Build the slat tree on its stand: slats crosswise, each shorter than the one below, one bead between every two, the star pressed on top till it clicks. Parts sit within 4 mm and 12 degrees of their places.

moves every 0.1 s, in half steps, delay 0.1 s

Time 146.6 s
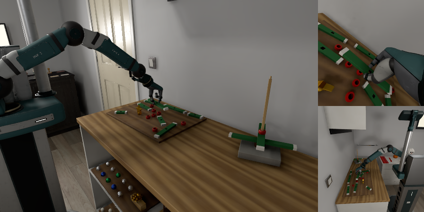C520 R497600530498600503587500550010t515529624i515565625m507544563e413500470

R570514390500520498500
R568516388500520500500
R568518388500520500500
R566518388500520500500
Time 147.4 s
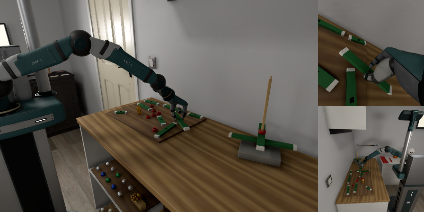C520 R526608484499600504598500522010t515529624i515565625m507544563e426512451

R562522390500518498500
R556522399500516500500
R551522409500514500500
R540526428500510498500
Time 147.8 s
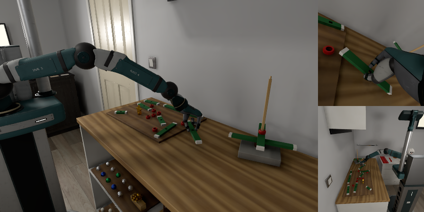C520 R538613463499600504600500510010t515529624i515565625m507544563e432525442

R527528448500508498500
R514530473
R505530488498500498500
R502520498494490498500
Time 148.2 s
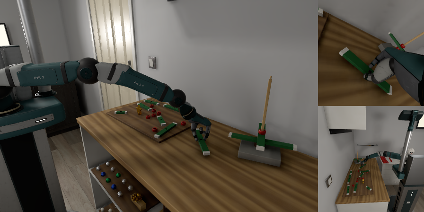C520 R543619454500600504600500505010t515529624i515565625m507544563e433535439

R500506502488482499500
R498500504478470497500
R498500504472460494500
R496500506469456490500
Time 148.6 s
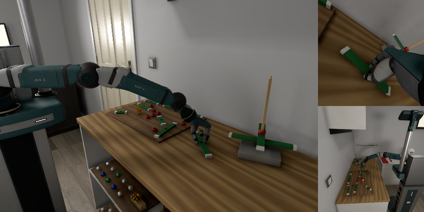C520 R544621454502600492598500522010t515529624i515565625m507544563e433536440

R494502506467456488500
R494502506467456486500
R494502506465456482500
R494504504465458478500
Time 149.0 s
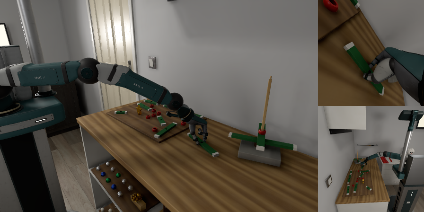C520 R543621454518594471585500552010t516529624i515565625m507544563e432530441

R492504502466460474500
R492506502466464470500
R492506502468468466500
R492506500468472462500
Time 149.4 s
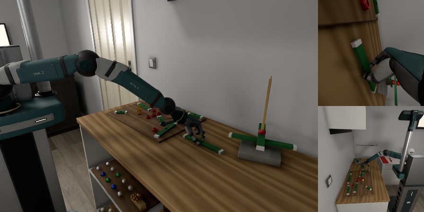C520 R543621455547578458567500574010t516529624i515565625m507544563e431525443

R492506500470476462500
R494506500476482469500
R496502500485490477500
R498488500
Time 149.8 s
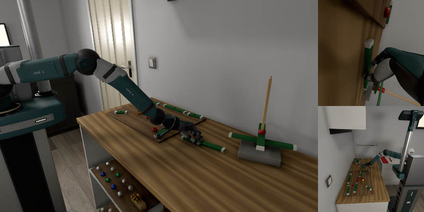C520 R543621455570555454554500584010t516529624i515565625m507544563e431526443

R498468498498498496500t500514496i503485495m500501499
R491452486498502500500
R482440473500504500500
R472430458502506500500
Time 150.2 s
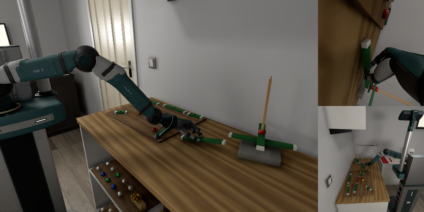C520 R541614453572551454554500584011t515529624i516564625m507545562e430517442

R461422444500508502500
R456414434500510502500
R454410431502510502500
R454412429502512502500
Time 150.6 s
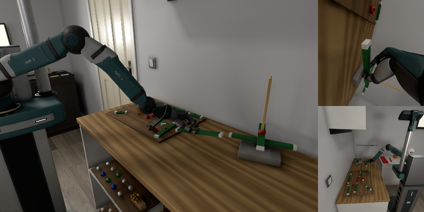C520 R533597442569552450559500581011t515529624i517564625m507545562e422497437

R456418432500512502500
R467436444500510502500
R478456461
R489478477500504502500
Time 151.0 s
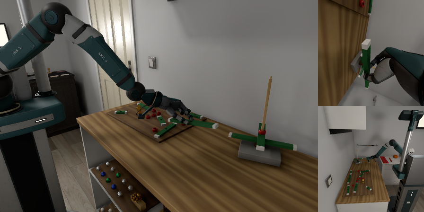C520 R525581430565553446564500577011t515529624i517564625m507545562e413484432

hold
R500498496
Rt502515496i501486496
hold
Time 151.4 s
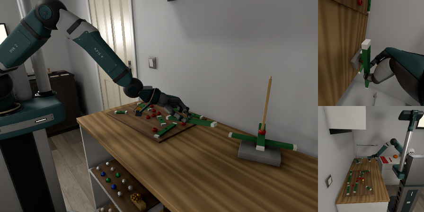C520 R524580428564553445565500576011t515529624i517564625m507545562e413483432

hold
hold
R500500498
hold
hold
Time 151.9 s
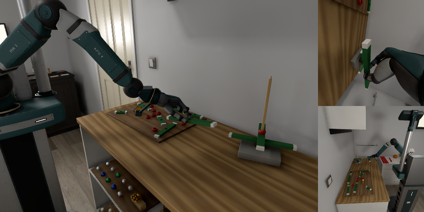C520 R524580428564553445565500576011t515529624i516565625m507545562e413483432

hold
B503500500
B511500500
B522500500
B534500500
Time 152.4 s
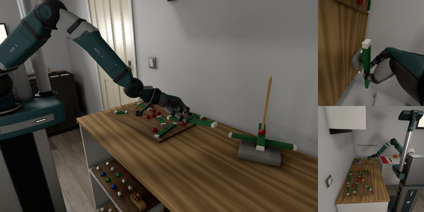C520 R525579426564553445565500576011t515529624i516565625m507545562e416483428

B545500501
B554500501
B561500501
B565500501
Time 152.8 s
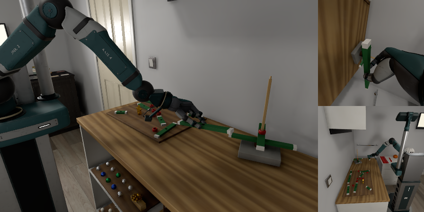C520 R538580410564553445565500576011t515529624i516565625m507545562e429483411

B566500501
B565500501
B562500501
B557500501
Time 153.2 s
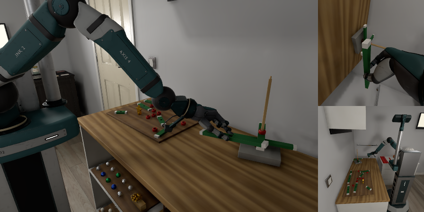C520 R555580388565553445565500576011t515529624i516565625m507545562e446483389

B550500501
B540500501
B529500500
B517500500
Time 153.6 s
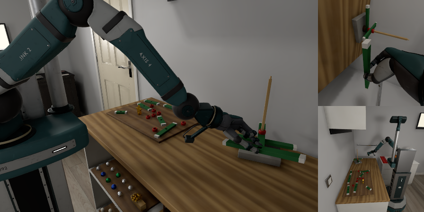C520 R568580373565554446564500577011t515529624i516565625m507545562e457484375

hold
hold
hold
hold
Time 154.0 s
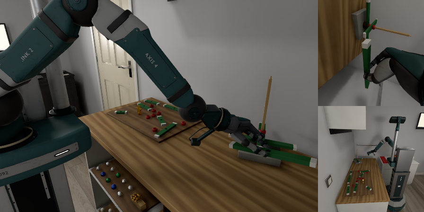C520 R569580371565553446564500577011t515529624i516565625m507545562e458483374

hold
hold
Rt503515496
hold
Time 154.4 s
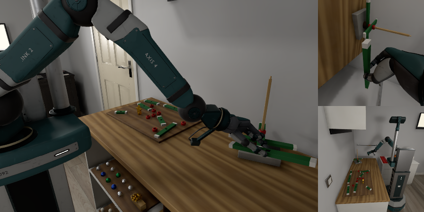C520 R569580371565553445564500577011t515529624i516565625m507545562e458483374

hold
hold
R505486512500498500500
R512468527500496500500
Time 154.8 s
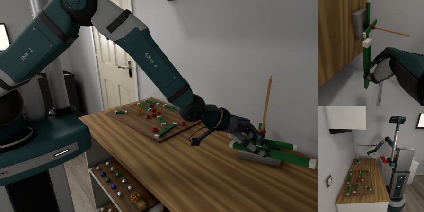C520 R569580371565553446564500577010t516529624i516565625m507545562e458483375

R521448547502494502500
R528432563502492504500
R534422572502490504500
R537422578502490502500
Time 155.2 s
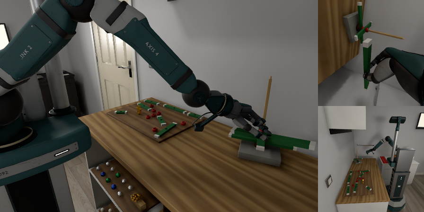C520 R574567382567555450560501580010t516529624i516565625m507545562e454480378

R537422582504490502500
R537422582504490504500t500514496
R539426586502490504500
R539430588502490502500
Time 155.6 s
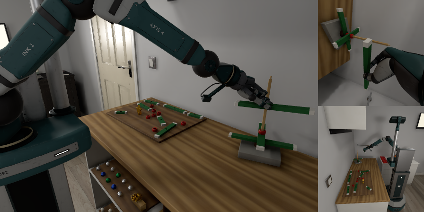C520 R582551399569558456554500584010t516529624i516565625m507545562e454480384

R541436592502490502500
R541442594502490504500
R544454596504490504500
R541466592504492502500
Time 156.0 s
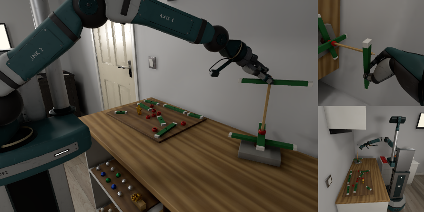C520 R591538418570561462548500588010t516529624i516565625m507545562e460489391

R532482574502492502500
R523494553
R512498527
hold
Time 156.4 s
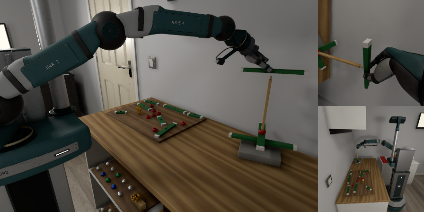C520 R598535432570562466544500590010t516529624i516565625m507545562e466502396

hold
R498498502500500498500
hold
R500500500500500500500
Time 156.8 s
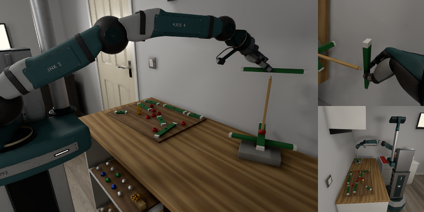C520 R598535433571562466544500590010t516529624i516565625m507545562e466501396

hold
hold
R498514500
R498528500
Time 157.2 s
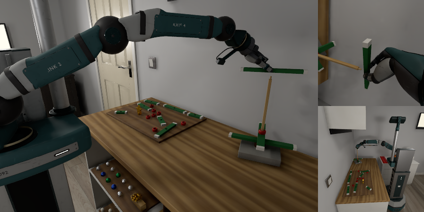C520 R598535433571562466544500590010t516529624i516565625m507545562e466501396

R500530500
R500526500
R498522500
R498520500
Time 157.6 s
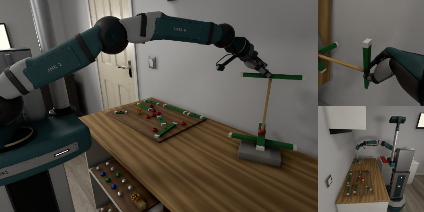C520 R598542433571562466544500590010t516529624i516565625m507545562e466501396

R500530500
R500548500
R500570500
R500588500
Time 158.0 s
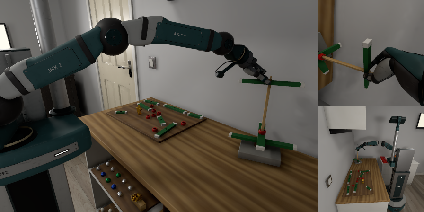C520 R598550433571562466544500590010t516529624i516565625m507545562e467504397

R498600500
R498600500
R498600500
R500600500
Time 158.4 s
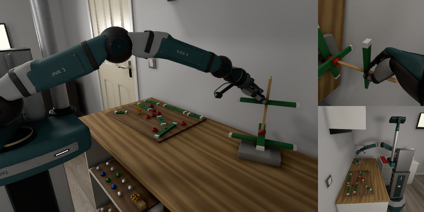C520 R598571433571562466544500590010t516529624i516565625m507545562e470511398

R500596500
R498586500
R498562500
R498538500t500511497i502488497
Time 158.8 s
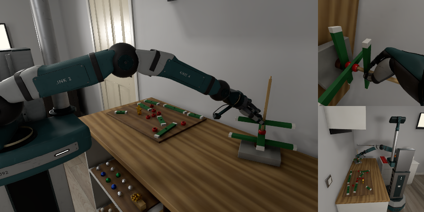C520 R598591433571562466544500590010t515529624i516565625m507545562e473522398

R500518500t500504499i500496499
Rt500499500i500501500
Rt500497500i500503500
Rt500495500i500505500
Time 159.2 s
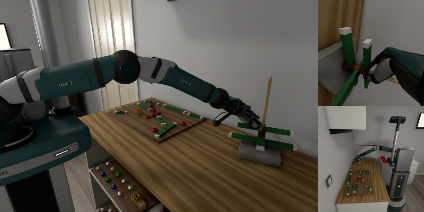C520 R598594433571562466544500590013t515528624i515566626m507545562e473523399

Rt500491500i500508500m500499505
Rt500493500i500506500m500499506
Rt500496500i500503500m500500506
Rm499500506
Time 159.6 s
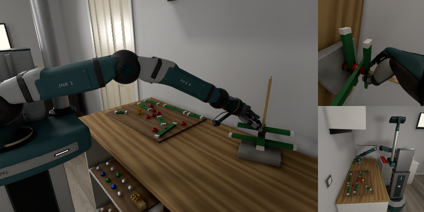C520 R598594433571562466544500590024t515520624i515574626m507544567e473523399

Rm499499505
Rm500499505
Rm500500502
Rm500500501
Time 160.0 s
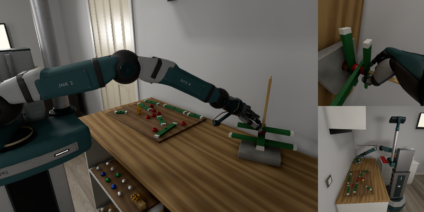C520 R598594433571562466544500590024t515520624i515574626m506544574e473523399

Rm500500501
hold
R496498500
R488488505500498500500
R478476509
R470474500
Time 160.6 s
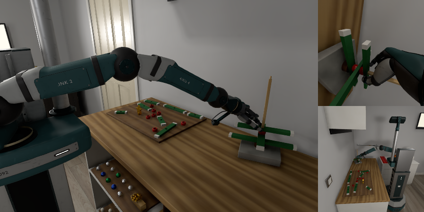C520 R595592434571562467543500590024t515520624i515574626m506543574e472519399

R463480482
R451484453498504500500
R440488429500506500500
R431492412500510500500
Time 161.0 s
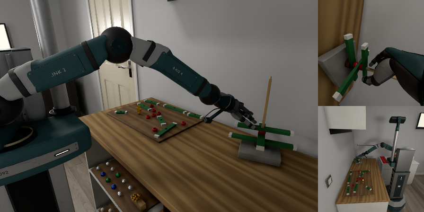C520 R585588426571561465545500589024t515520624i515574626m506544574e467503395

R428498400500512500500
R428502396498512500500
R428504396498512502500
R428506396500514502500
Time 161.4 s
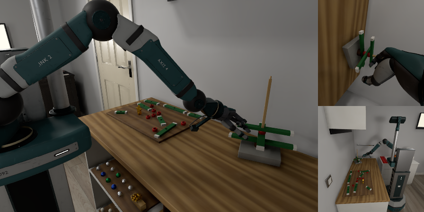C520 R570588405568561459552500586024t515520624i515574626m506544574e461490387

R428508394500516500500
R428510394498516500500
R428512394498516500500
R430514394500518500500
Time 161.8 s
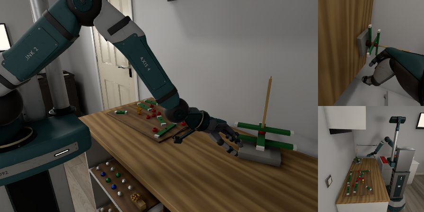C520 R554590384563561452561500580024t515520624i515574626m506544574e456482379

R430514394500518500500
R428514392498520500500
R428514392498520500500
R428516394498522500500
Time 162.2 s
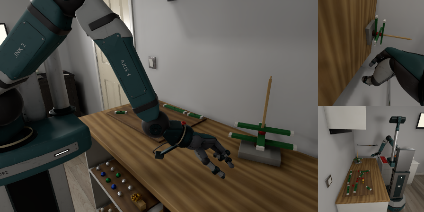C520 R538593362557560444571500571024t515520624i515574626m506544574e453478371

R430516394500522500500
R430516394500524500500
R428516394498524500500
R428518394498524500500
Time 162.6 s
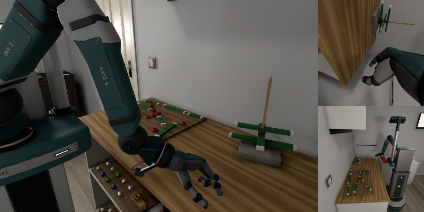C520 R523596341547560435581500558024t515520624i515574626m506544574e451477361

R428518396498526500500
R428518394498528500500
R428516394498528500500
R428518394498528500500
